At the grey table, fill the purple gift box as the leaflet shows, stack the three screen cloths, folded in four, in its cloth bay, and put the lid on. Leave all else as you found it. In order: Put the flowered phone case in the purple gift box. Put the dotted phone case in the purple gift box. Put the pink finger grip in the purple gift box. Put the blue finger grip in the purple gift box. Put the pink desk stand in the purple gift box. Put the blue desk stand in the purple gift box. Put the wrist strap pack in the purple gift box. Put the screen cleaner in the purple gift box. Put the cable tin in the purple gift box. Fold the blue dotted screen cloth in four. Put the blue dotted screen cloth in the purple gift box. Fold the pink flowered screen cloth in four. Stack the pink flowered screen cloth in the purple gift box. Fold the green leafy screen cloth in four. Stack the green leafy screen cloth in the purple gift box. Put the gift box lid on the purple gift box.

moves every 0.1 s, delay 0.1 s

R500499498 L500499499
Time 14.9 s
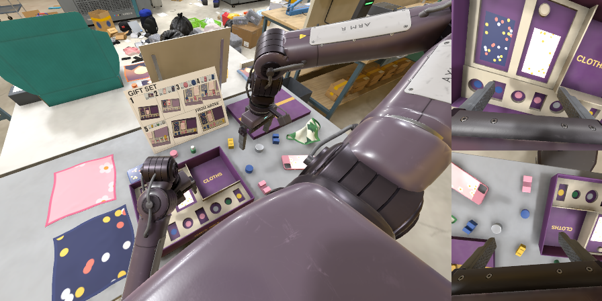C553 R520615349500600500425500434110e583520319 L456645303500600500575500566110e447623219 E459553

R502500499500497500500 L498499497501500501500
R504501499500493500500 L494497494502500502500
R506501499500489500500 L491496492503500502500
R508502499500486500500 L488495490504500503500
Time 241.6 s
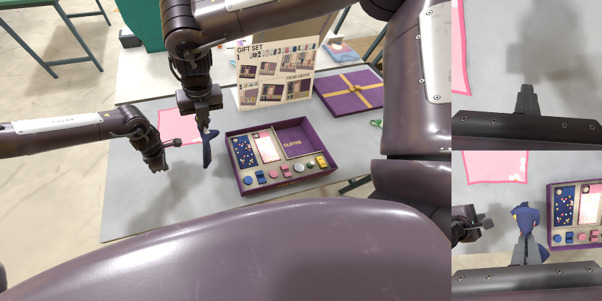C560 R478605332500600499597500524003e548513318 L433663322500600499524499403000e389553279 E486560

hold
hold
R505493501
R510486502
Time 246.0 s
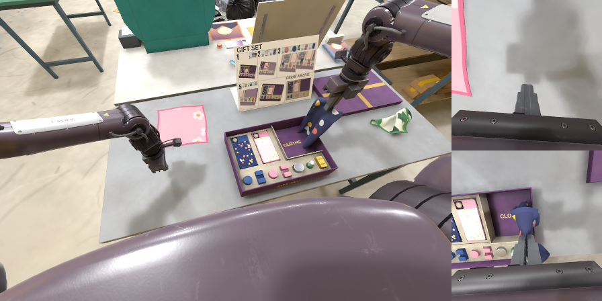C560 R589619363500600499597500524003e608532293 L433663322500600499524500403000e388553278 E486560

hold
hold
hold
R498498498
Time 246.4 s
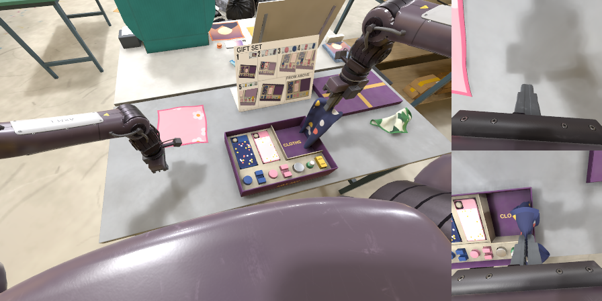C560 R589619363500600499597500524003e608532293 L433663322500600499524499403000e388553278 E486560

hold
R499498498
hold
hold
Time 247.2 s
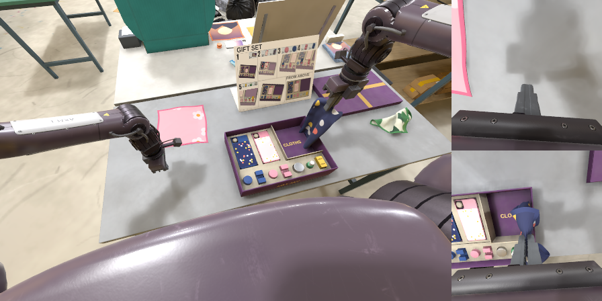C560 R589618363500600499597500524003e608532293 L433663322500600499524499403000e388553278 E486560

hold
hold
hold
R497502498
R495506497
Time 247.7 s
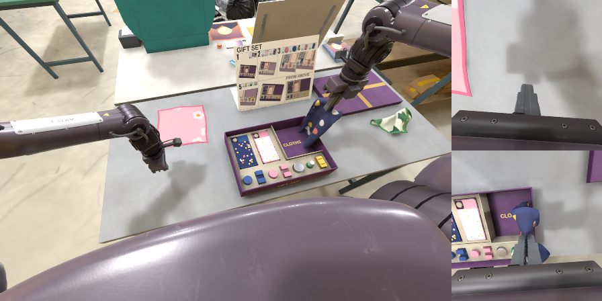C560 R589618363500600499597500524003e608532293 L433663322500600499524499403000e388553278 E486560

R493509497e499507504
R492511497
R490512496
R487511495
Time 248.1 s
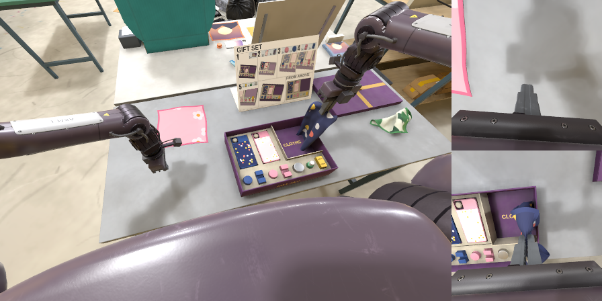C560 R586623362500600499597500524003e608534294 L433663322500600499524499403000e388553278 E486560

R486510495e498508505
R487510495
R487511495
R487510496
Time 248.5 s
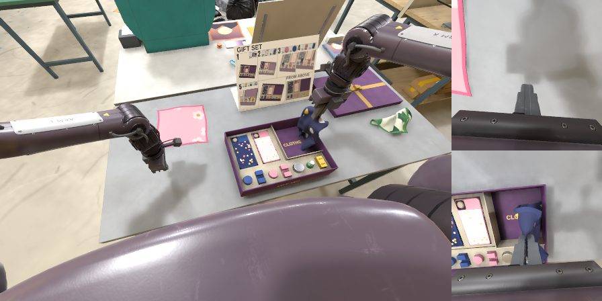C560 R580629360500600499597500524003e608537295 L433663322500600499524499403000e388553278 E486560

R487510495
R487511496
R488511496
R488511496e496508507
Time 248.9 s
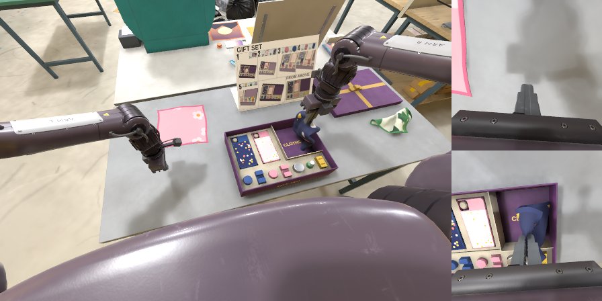C560 R575634359500600499597500524003e606538297 L433663322500600499524500403000e388553278 E486560

R488512495
R488512495
R488511496
R488511496
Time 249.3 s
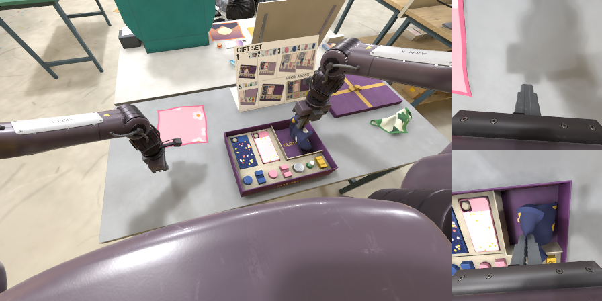C560 R570640358500600499597500524003e605541299 L433663322500600499524500403000e388553278 E486560

R488512495
R488511495e493509508
R488511496e495509507
R488511496
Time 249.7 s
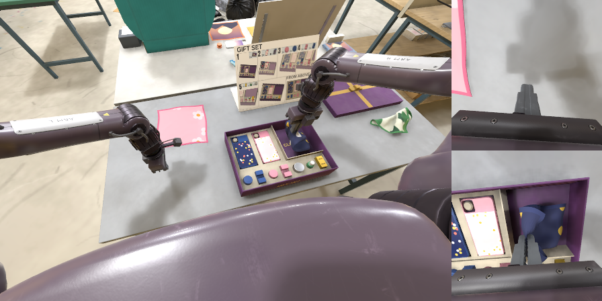C560 R565645356500600499597500524003e603542302 L433663322500600499524499403000e388553278 E486560

R489510496
R491509496
R492506497
R494504497
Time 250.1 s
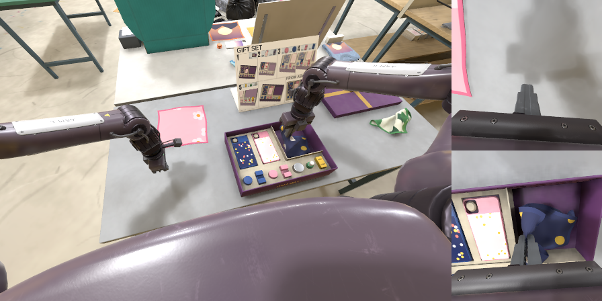C560 R560651355500600499597500524003e601546304 L433664322500600499524499403000e388554279 E486560

R497502498
hold
hold
hold
R499502498
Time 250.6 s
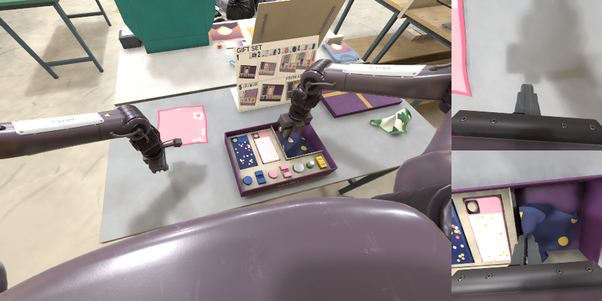C560 R559652355500600499597500524003e601546305 L433663322500600499524499403000e388553279 E486560

R499505498
R500508498
R502509499
R506507500
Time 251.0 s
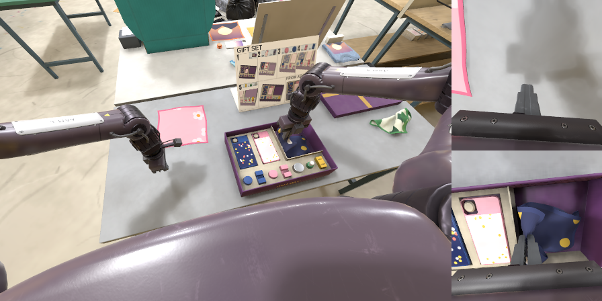C560 R559655355500600499597500524003e600547305 L433663322500600499524499403000e388553279 E486560

R510505501
R512504501
R512504501
R512504502
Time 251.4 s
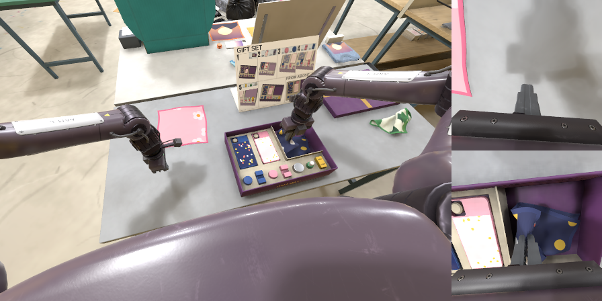C560 R564658356500600499597500524003e601548305 L433663322500600499524500403000e388553279 E486560

R512505502
R511506501e500507500
R511507500e500507501
R511507501e499506500
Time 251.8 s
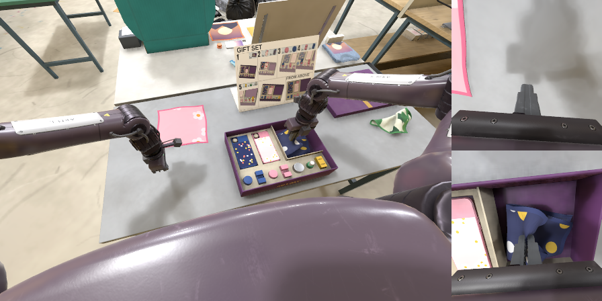C560 R569660357500600499597500524003e602549304 L433663322500600499524499403000e388553278 E486560

R510507501e498505502
R509508500
R508508501
R507509500
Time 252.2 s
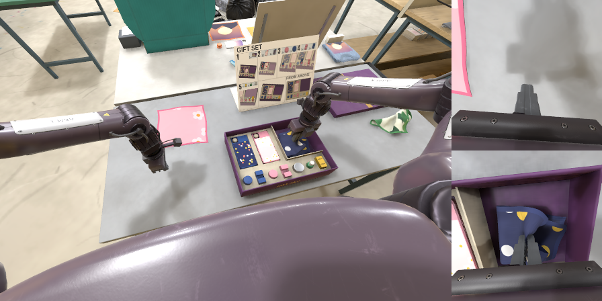C560 R574664358500600499597500524003e602551303 L433663322500600499524500403000e388553278 E486560

R505508499
R503506499
R502504499
R501502499
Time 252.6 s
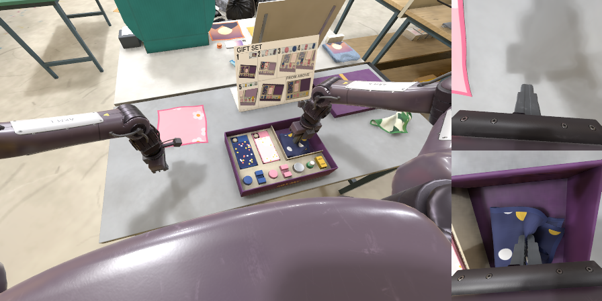C560 R576668358500600499597500524003e601553304 L433663322500600499524499403000e388553278 E486560

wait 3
R499498499500500500510
R499498499500500500507
hold
R500499499
hold
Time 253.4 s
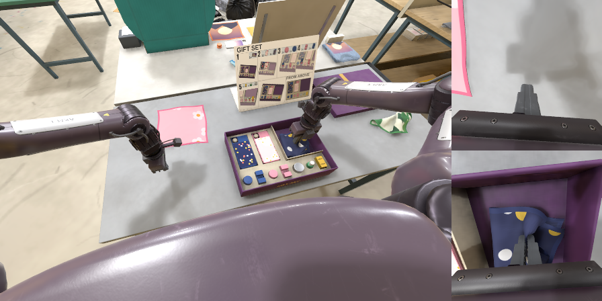C560 R576668358500600499597501524003e601553304 L433663322500600499524499403000e388553278 E486560

hold
R500499498500500500507
R501499499
R503499500500500500514
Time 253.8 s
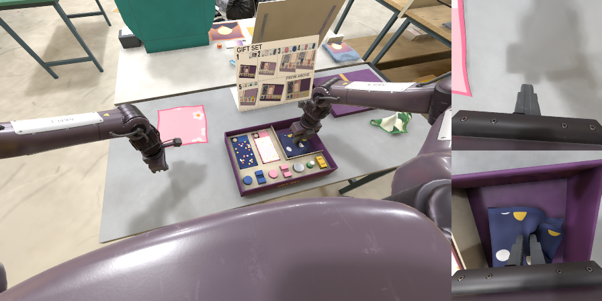C560 R577668358500600499597501524010e601553304 L433663322500600499524499403000e388553278 E486560

R503499500
R503499499501500500518
R503499499
R503498499500500500507
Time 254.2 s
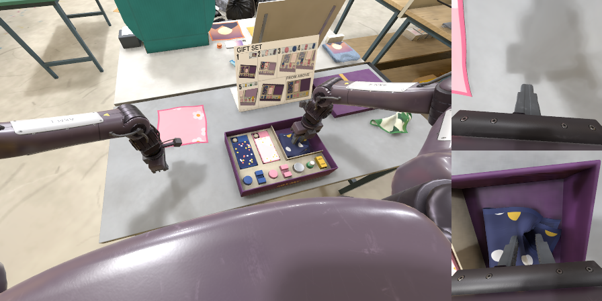C560 R578668359500600500597501524030e602553304 L433663322500600499524499403000e388553278 E486560

R503498500
R502499500500500499507
R502499500
R502498499500500500500
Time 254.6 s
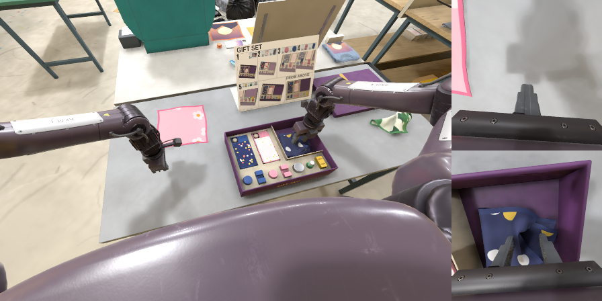C560 R580668359500600499597500524044e602553304 L433663322500600499524499403000e388553278 E486560

R502497499
R501494499
R500489499
R499482499
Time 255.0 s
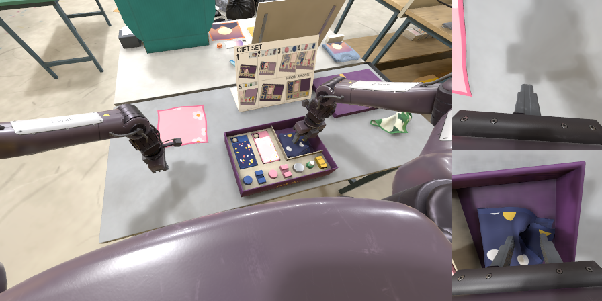C560 R581667359500600499597500524044e602553303 L433663322500600499524499403000e388553278 E486560

R498476499
R498470498
R497467497
R496469498
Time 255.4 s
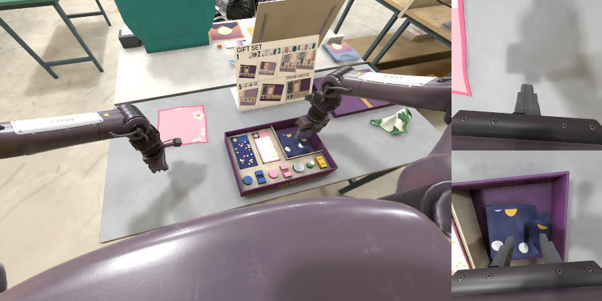C560 R580657359500600500597500524044e605550300 L433663322500600499524499403000e388553278 E486560

R496474498
R497483499
R499492499
hold
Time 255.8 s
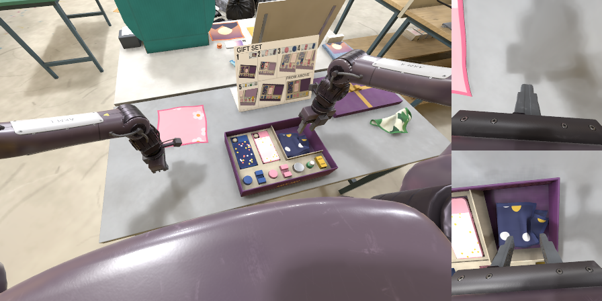C560 R579647359500600500597500524044e607547298 L433663322500600499524500403000e388553279 E486560

hold
R499505498
R499512497500500500496e496499506
R499517497
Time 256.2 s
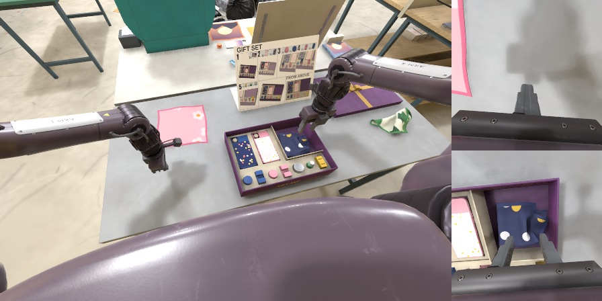C560 R579647359500600499597500524044e607547298 L433663322500600499524499403000e388553279 E486560

R499520498500500500495
R499523496
R499523496501500500497
R499523496
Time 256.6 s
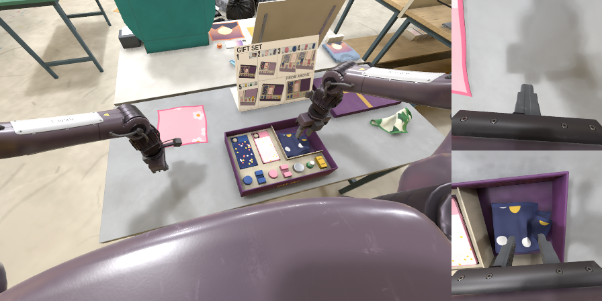C560 R579655358500600499597500524039e605549300 L433663322500600499524499403000e388553278 E486560

R500522497
R500516498
R499510498
R499504499
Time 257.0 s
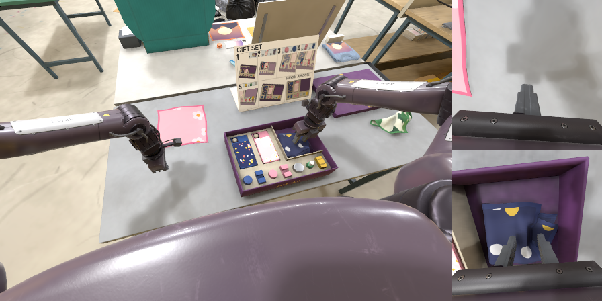C560 R579666357500600499597500524037e603552302 L433663322500600499524500403000e388553278 E486560

hold
R499499498
hold
R500499498500500500487
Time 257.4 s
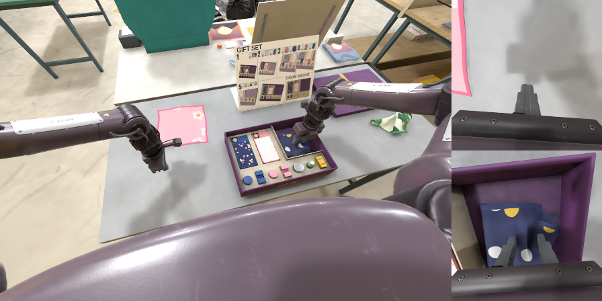C560 R579668357500600500597500524037e603553302 L433663322500600499524500403000e388553278 E486560

R500498499
hold
hold
hold
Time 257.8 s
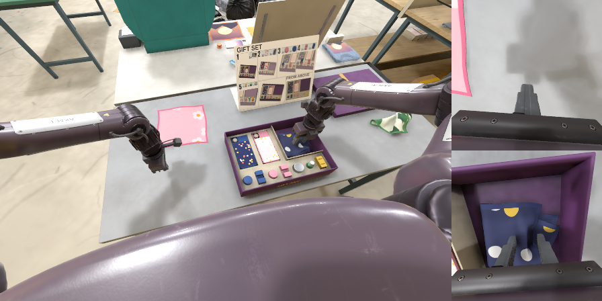C560 R579668357500600500597500524030e603553302 L433663322500600499524499403000e388553278 E486560

hold
R499499499500500500488
hold
hold
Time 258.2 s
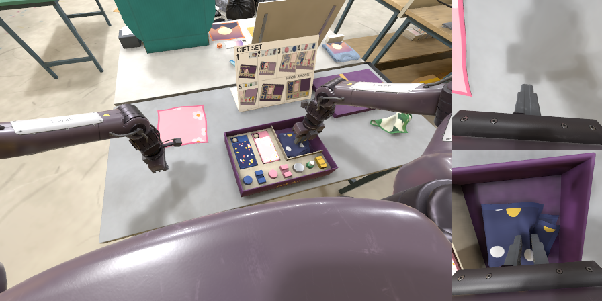C560 R579667357500600500597501524012e603553302 L433663322500600499524499403000e388553278 E486560

R499499498500500500494
R499499498500500500494
hold
hold
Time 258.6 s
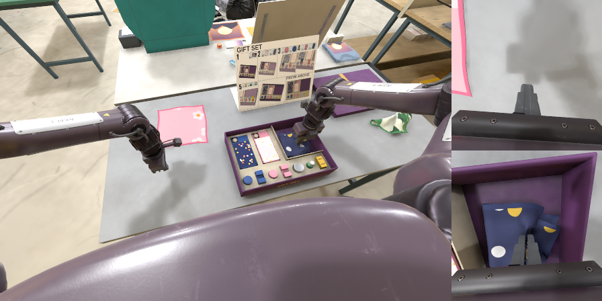C560 R579668357499600499597501524003e603553302 L433663322500600499524499403000e388553278 E486560

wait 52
R501497499
R502496499
R502494499
R503494499
R504495500
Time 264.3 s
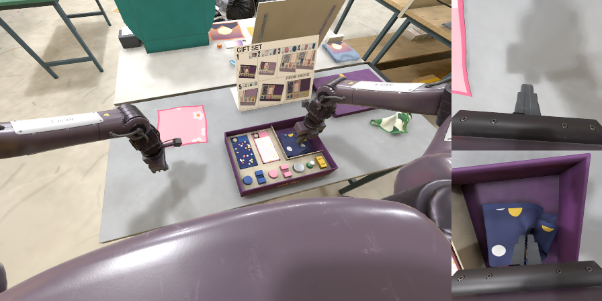C560 R579667357500600499597501524003e603552302 L433663322500600499524499403000e388553278 E486560

R505497500
R506498500
R507499500
R505499500
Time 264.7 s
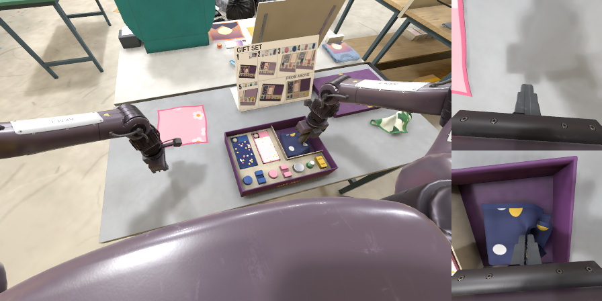C560 R582665358499600499597501524003e604552301 L433663322500600499524499403000e388553278 E486560

R503500499
hold
hold
hold
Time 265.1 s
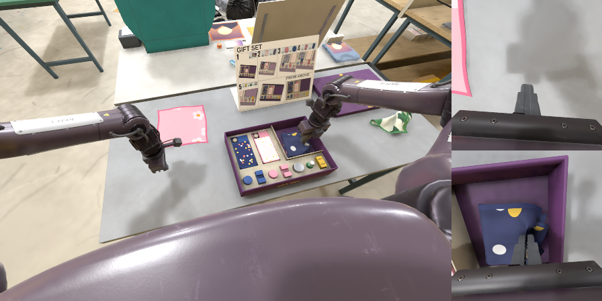C560 R584666358499600499597501524003e604552301 L433663322500600499524499403000e388553278 E486560

R499500499
R498501498
R497502498
R496503498
R496504498
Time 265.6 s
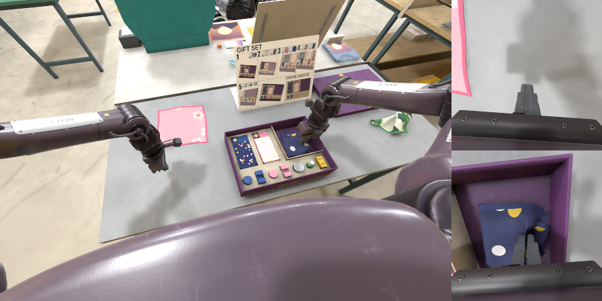C560 R583667358499600499597501524003e604552301 L433663322500600499524499403000e388553278 E486560

R496504498
R496504498
R496504498
R497503498
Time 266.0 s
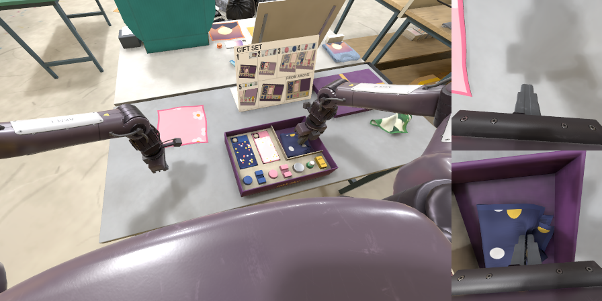C560 R582669358500600499597501524003e603553302 L433663322500600499524499403000e388553278 E486560

hold
R499500498
hold
hold
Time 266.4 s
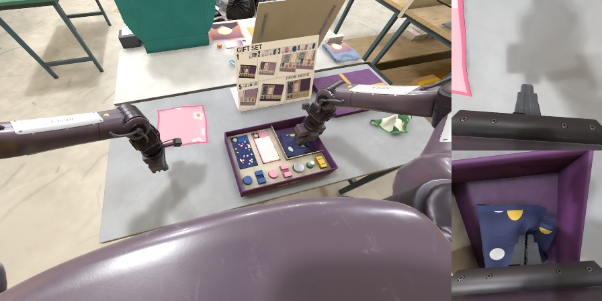C560 R581670357499600499597501524003e603554302 L433663322500600499524499403000e388553278 E486560

hold
R500499499
R500500499500500499507
R501501499
R502501499500500500515
R503500500
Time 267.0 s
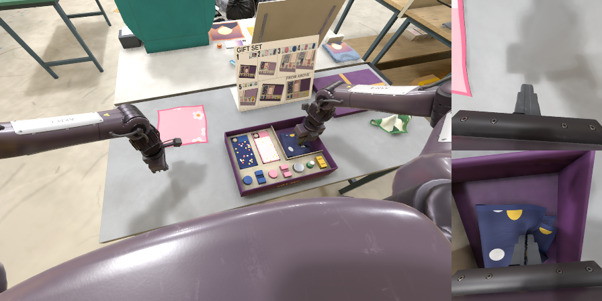C560 R581671358500600499597500524003e602554303 L433663322500600499524499403000e388553278 E486560

R504499500500500500512
R504499500
R504499500501500500505
R504499500
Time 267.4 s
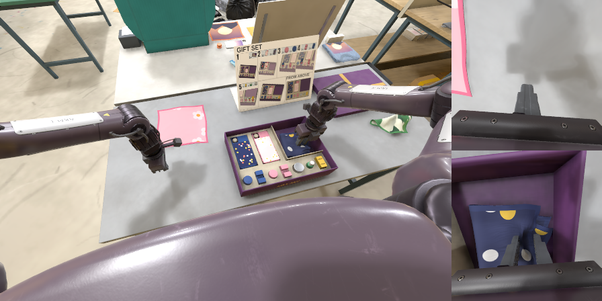C560 R583671358500600499597500524024e602554303 L433663322500600499524499403000e388553278 E486560

R503499499
R501498499
R500497499
R500493499
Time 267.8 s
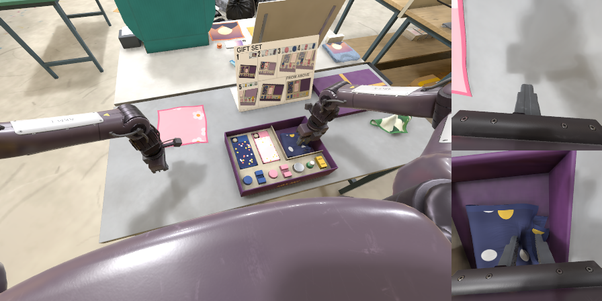C560 R584671358500600500597500524029e603554302 L433663322500600499524499403000e388553278 E486560

R499488499
R498480499
R498472499
R496467498
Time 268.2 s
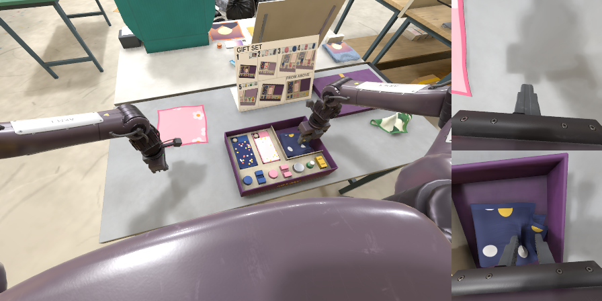C560 R584666358500600500597500524029e605552300 L433663322500600499524499403000e388553278 E486560

R494466497e503487496 Le502502502
R493469497
R492474497
R495485497
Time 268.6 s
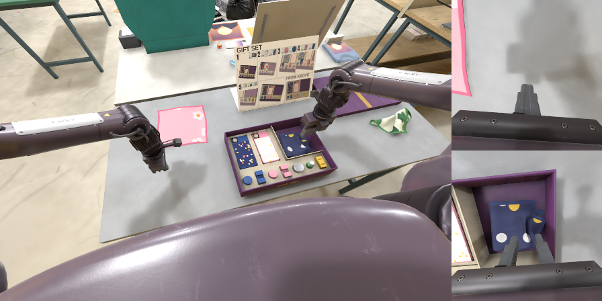C560 R582652358500600500597500524029e608548297 L433663322500600499524499403000e388554278 E486560

R498494499
hold
hold
R490498497500504500500 L498499502501500500510
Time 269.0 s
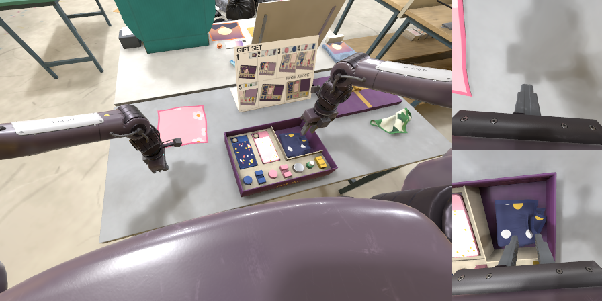C560 R581648358500600500597500524029e608547296 L433663322500600499524499403000e388554278 E486560

R479497496500508500504 L496499505501500500509
R470497496500511500500 L494499508500501500500
R464496496500514500507 L494499510500501500514
R461495496500516500500 L494498511
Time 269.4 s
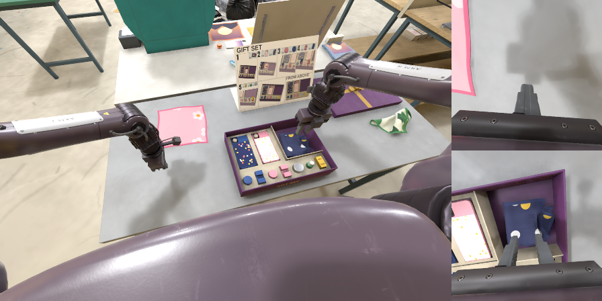C560 R573648357500600500599500514030e607547298 L431663325500600500524500403000e388554279 E486560

R460496495500516500503 L493498511500501500511
R459496495500516500500 L493498511
R459496497500517500500e478498521 L493498512500501500517e504501502
R460497498499517500500 L493499512e507501506
